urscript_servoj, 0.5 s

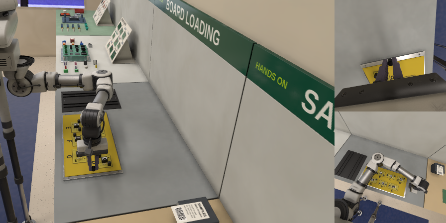R joints 5 93 88 104 87 91 -19, 512 -422 917, 1 -1 -100, -100 1 -1, 14. Torso joints 627. Base. Camera 439 -1419 1729, 30 82 -48, 95 -29 9
servoj([0.0917, 1.6288, 1.5330, 1.8085, 1.5158, 1.5856, -0.3232])
rq_move(224)
set_torso([0.627])
set_base([0.000, 0.000, 0.0000])

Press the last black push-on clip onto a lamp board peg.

servoj([-0.1102, 1.6265, 1.4978, 2.1759, 1.4874, 1.5944, -0.4906])
rq_move(255)
set_torso([0.628])
